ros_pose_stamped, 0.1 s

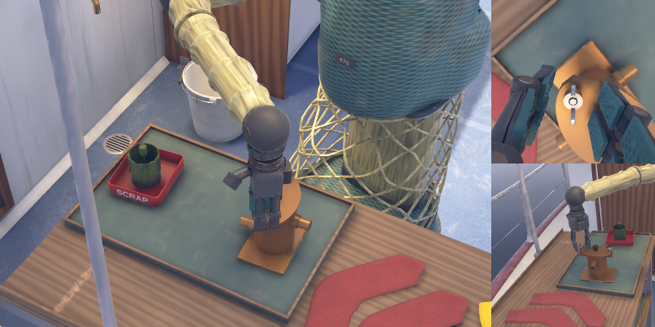R 783 222 1016, 0 1 -100, -64 -77 -1, 45. Camera 1635 905 2259, -53 -46 -71, -66 75 1
pose: {position: {x: 0.7831, y: 0.2216, z: 1.0160}, orientation: {x: -0.940, y: 0.341, z: 0.002, w: 0.004}}
gripper: {position: 0.0447}

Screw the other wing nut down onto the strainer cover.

pose: {position: {x: 0.7833, y: 0.2215, z: 1.0158}, orientation: {x: -0.847, y: 0.532, z: 0.001, w: 0.004}}
